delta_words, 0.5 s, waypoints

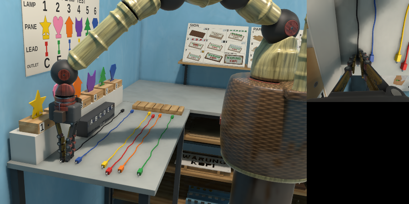R -268 452 902, 0 100 0, 98 0 -20, 12. Base. Camera 471, 2 27 96, 100 -6 0

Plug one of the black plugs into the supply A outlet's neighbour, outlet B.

R right 12 up 84 away 26 cw 21 close 12 B500500500
